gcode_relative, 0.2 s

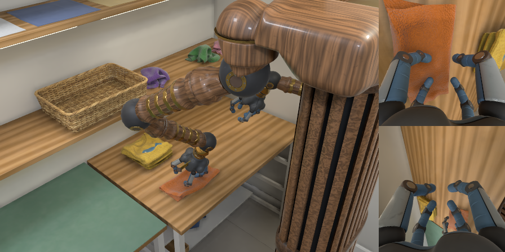R 517 -360 230, 57 0 -82, -58 71 -41, 49, tips 0 -35 179, 34 0 179, 0 34 179, -35 0 179. L 554 1 39, 47 0 -88, 63 71 33, 78, tips 0 49 179, 48 0 179, -1 -49 179, -50 0 179. Base. Camera -407 936 1196, 59 -59 -55, -72 -69 -3

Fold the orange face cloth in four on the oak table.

T1 G91 G1 X0.0 Y0.0 Z0.0 A0.0 B0.0 C0.0 S49.5
T2 G91 G1 X-1.1 Y-0.3 Z-0.9 A0.0 B0.0 C0.0 S57.6
T2 M100 (thumb) 0.0 -9.5 0.0
T2 M100 (index) -9.1 0.9 -0.2
T2 M100 (middle) 0.0 9.4 0.0
T2 M100 (ring) 9.4 0.0 0.0
